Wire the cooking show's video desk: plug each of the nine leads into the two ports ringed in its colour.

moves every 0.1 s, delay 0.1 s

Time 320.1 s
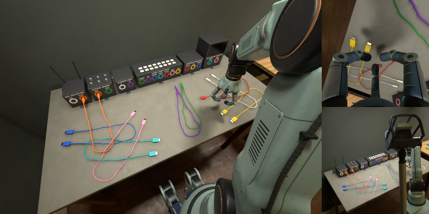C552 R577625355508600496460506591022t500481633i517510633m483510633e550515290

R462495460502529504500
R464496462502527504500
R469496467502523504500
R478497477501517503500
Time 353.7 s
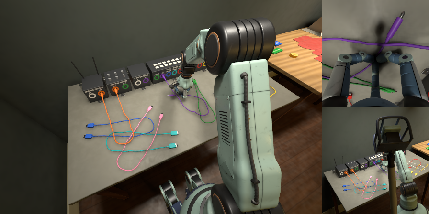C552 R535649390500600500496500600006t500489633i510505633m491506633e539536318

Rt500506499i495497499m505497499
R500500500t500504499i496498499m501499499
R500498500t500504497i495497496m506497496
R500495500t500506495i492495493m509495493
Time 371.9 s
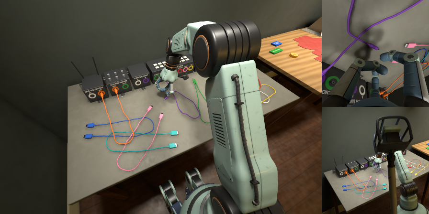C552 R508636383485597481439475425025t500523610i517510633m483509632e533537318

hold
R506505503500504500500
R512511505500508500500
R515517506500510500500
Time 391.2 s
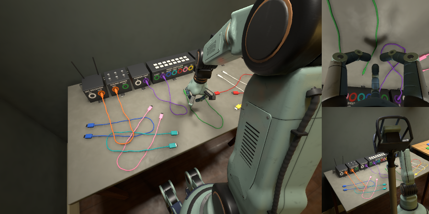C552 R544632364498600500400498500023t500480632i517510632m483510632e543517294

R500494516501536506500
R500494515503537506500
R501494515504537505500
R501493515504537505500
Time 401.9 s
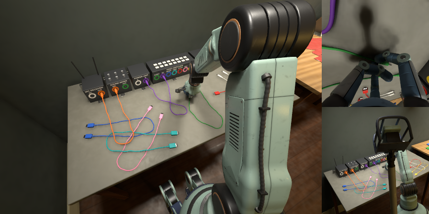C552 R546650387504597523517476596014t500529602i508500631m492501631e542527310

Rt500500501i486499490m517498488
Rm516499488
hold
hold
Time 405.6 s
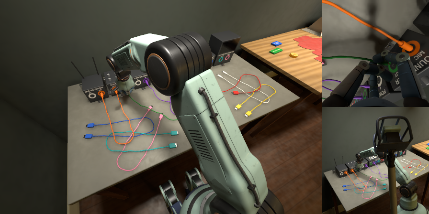C552 R453638382492598519462479590014t500529603i508498629m492498629e509539309

R501503506
R502503505
R501503504
R499501504
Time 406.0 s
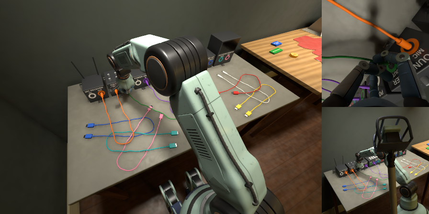C552 R453639385492598518462480590014t500529603i508498629m492498629e508542311

R496498503
hold
hold
hold
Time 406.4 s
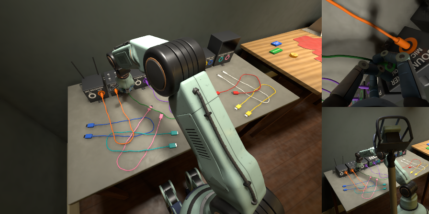C552 R453639386492598518462480590014t500529603i508497629m492498629e508543311

R499499502502500500500
R499499502505500501500
R499500502506500503500
R499500502506500503500
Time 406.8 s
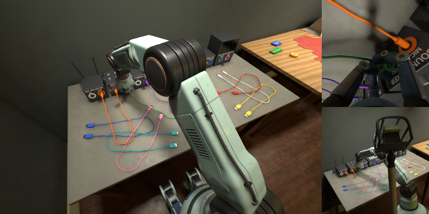C552 R452639386491597522462477590014t500529603i508497629m492497629e508542311

R498500503506500503500
R498500503507500503500
R498500503507500503500
R498499503506500502500
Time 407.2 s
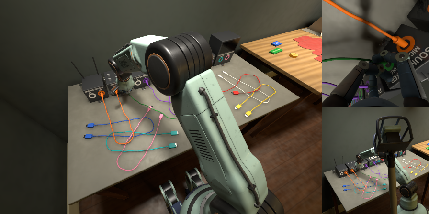C552 R452639387487594530463467587015t500529603i508496628m492497628e509539308

R497499506
R496500508501500501500
R496500509
R496499510
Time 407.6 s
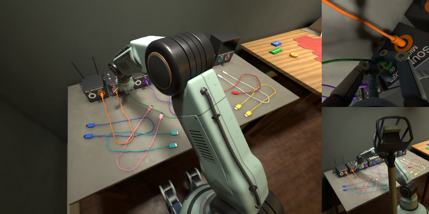C552 R451639388485593535464462585016t500529603i508494627m492495628e509538308

R495500511
R495500511
R498500506
R500500500m512505495
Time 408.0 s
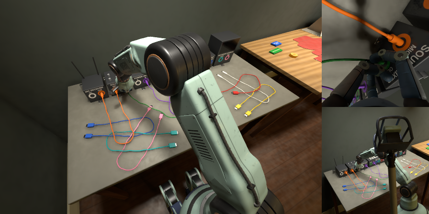C552 R450639391485592535464462585019t500529603i508491625m492491625e508540310

R502499495m512504494
R503499494m512502493
R503499495i486501491m513500491
Ri486499490m514497490
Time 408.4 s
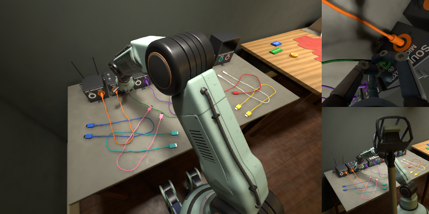C552 R451639388485592535464461585015t500529603i507496628m491496628e510538308

R501500498
hold
Rt500489512i502508504m499505504
R500500500t500462527i511515504m490512504
Rt500458527i513517504m488514504
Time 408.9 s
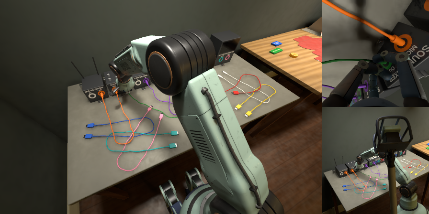C552 R451639388485592535464462585012t500524609i509498630m491499631e510537307

R499500502i513514502m488514502
Rt500475509i504504500m497506500
R502503497t500478509i499498500m502500500
R503502495t500479509
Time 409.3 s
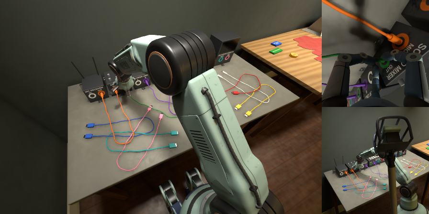C552 R451637389485592535464461585023t500489627i520513633m480512633e510537308

R504496492t500483508i497497500
R506488488t500485507
R509478485
R514474483500501500500t500501501
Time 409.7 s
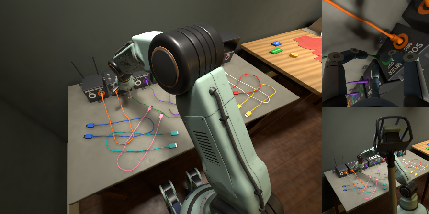C552 R453634385485592535464462585030t500470636i517510633m483510633e512534305

R523479486499503499500t500510498
R533488491498505499500t500511497
R546495496498508499500t500508497
R555498498498510499500t500504498
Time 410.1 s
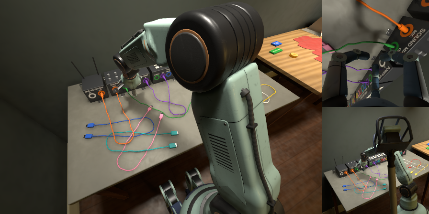C552 R465626379487593535469463587024t500478634i516510633m483510633e519525298

R560500501497512499500
R562500505497512499500
R562500509497513499500
R561500513497513499500
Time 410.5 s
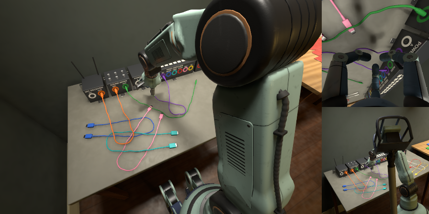C552 R491626380494594533484466593022t500481633i516510633m483510633e529520294

R561500517497513499500
R559500519497513499500
R558500523497513499500
R556500527497512499500
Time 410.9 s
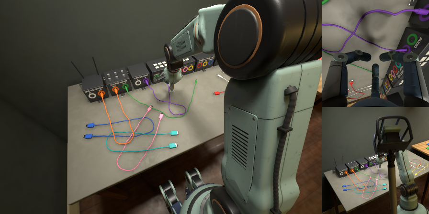C552 R518626388500596529503471596022t500481633i516510633m483510633e535519296

R554500532497513499500
R552501535498513500500
R549505535498511500500
R547509532498509500500
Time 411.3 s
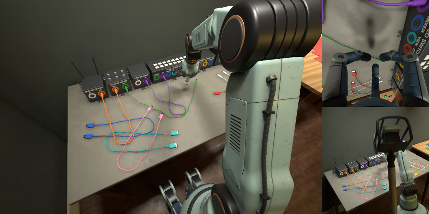C552 R542626402505597524521475595022t500481633i516510633m483510633e541525306

R543517525499506500500
R537523517500503499500
R527521510
R516514505
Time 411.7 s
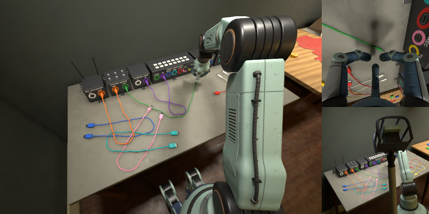C552 R560634411507597521529478593022t500481633i516510633m483510633e548535318

R506506502
hold
hold
hold
hold
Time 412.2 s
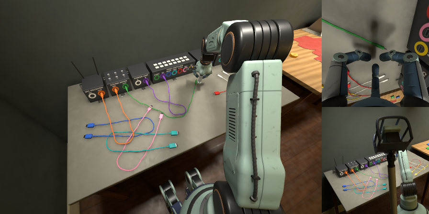C552 R563637412507597522529477593022t500481633i516510633m483510633e550537320

Rt500506504
Rt500516504
Rt500521495
Rt500526483
Rt500525480
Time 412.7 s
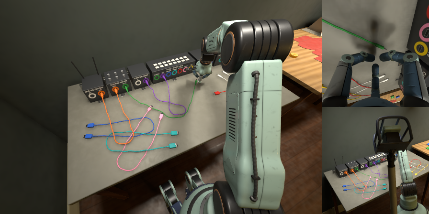C552 R563637412507597522529477593013t500494636i516510633m483510633e549537320

Rt500522478
Rt500518480
hold
hold
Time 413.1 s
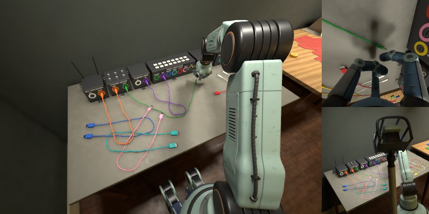C552 R563637412507597522529477593025t500523610i516510633m483510633e549537320

R497507500
R493515499
R490523498501500500500
R489527498
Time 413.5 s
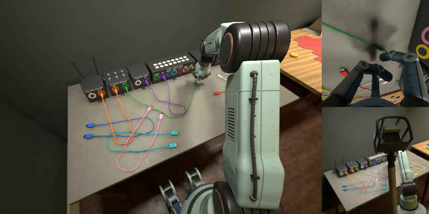C552 R561641412507597522529477593028t500528602i516510633m483510633e548538322

R493523499
R498515500
R500507500
hold
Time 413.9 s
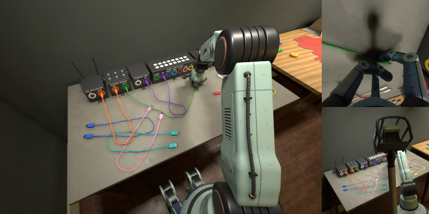C552 R558649412507597523529476593028t500528602i516510633m483510633e548541324

Rt500500499
hold
Ri490494502m509494502
Rt500500501i489494499
Ri487492494m509494502
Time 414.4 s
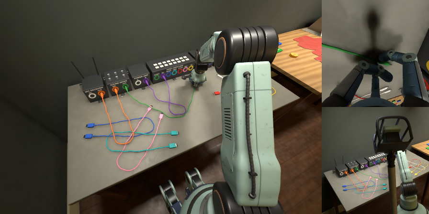C552 R558649412507597523529476593023t500528601i513508634m486508634e548541324

Ri485491487m515491489
Ri484492485m516490485
Rm515492487
Ri485499489m513496490
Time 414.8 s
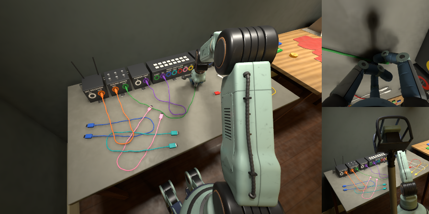C552 R558650411507597523529476593014t500528602i508498630m492501631e548541324

Ri486501491m513498492
Rt500500499i486502491
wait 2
Rt500477523i507511504m493508502
Rt500454531i512515504m489511502
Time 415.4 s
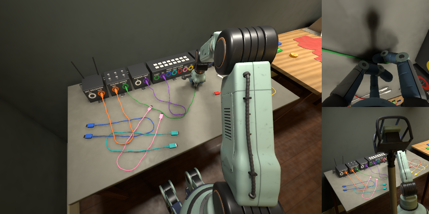C552 R558650411507597523529476593014t500528601i508497630m492500631e548541324

Ri513516503m488512501
Rt500472512i509509501m493506501
Rt500481507i502502500m499501500
R500503499t500483507i498497499m502498500
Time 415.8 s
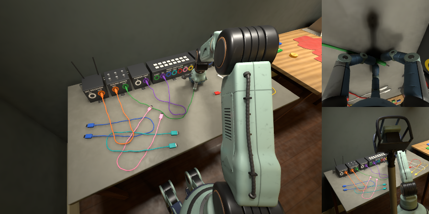C552 R558649412507597523529476593020t500490628i519513633m481512633e548541324

R500499499t500484507
R501494498500499500500t500485508
R505484497500495500500t500489506
R508474497500491500500
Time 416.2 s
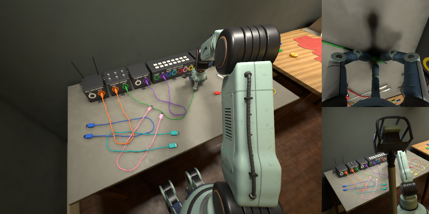C552 R558647412507597523528476593026t500476633i518510632m483510632e548540323

R509474497500490500500t500504499
R507481498500492500500t500509497i499500500
R504491499500496500500t500509497
Rt500506498
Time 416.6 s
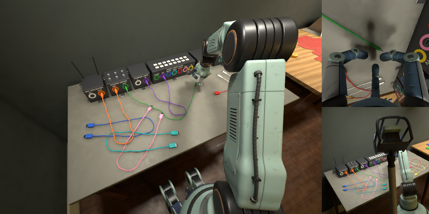C552 R562637410504597523516476596027t500475635i517510632m483510632e550535319

hold
hold
Rt500514504
Rt500518500
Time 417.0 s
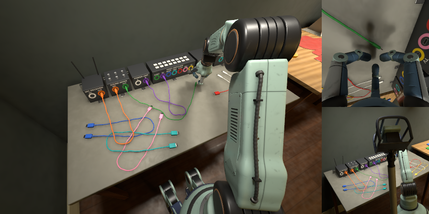C552 R562636410504597524515476596021t500483634i516510632m483510632e550535318

Rt500523490
Rt500526481
Rt500524479
Rt500520479
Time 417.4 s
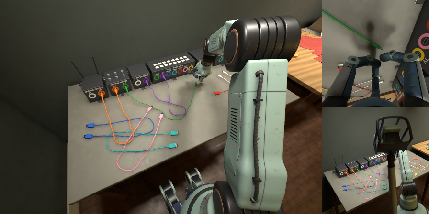C552 R562636410504597524515476596019t500514619i516510632m483510632e550535318

Rt500514483
hold
Rt500504495
hold
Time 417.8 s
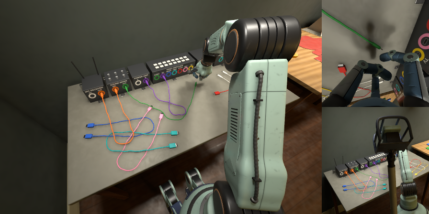C552 R562636410504597524515476596028t500527603i516510632m483510632e550535318

hold
R496507497500503500500
R492514494500506500500
R489522492500509500500
R488527491500510500500
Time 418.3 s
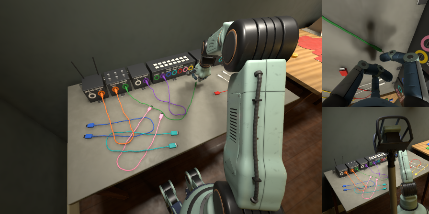C552 R560639409505597523519476595028t500528602i516510632m483510632e549535319

R492524494
R498516498
R500508499t500500499
hold
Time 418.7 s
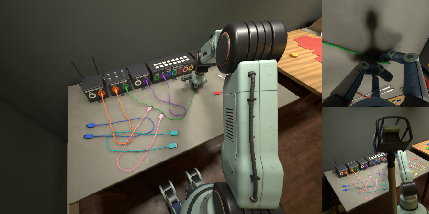C552 R557649406507597523528476593028t500528602i516510632m483510632e547538321

hold
Rt500500501
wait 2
Ri491494502m509494502
Ri488493496m513492496
Ri487492495m513492495
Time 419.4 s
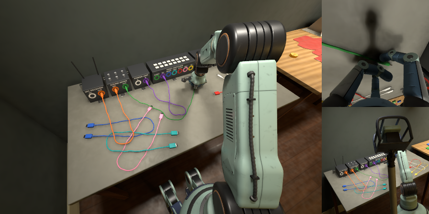C552 R557650406507597523527476593027t500528602i515509633m484509633e547538321

Ri486492491m514492490
Rt500500499i485493489m515493488
Ri485495489m516495486
hold
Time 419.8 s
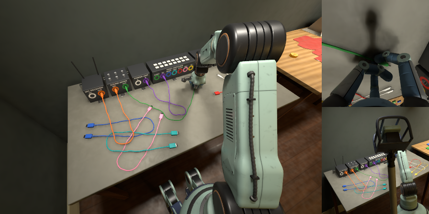C552 R557650406507597523527476593014t500528602i508501631m492500631e547538321

Rt500500501i486499491m516499488
Ri486499491
hold
hold
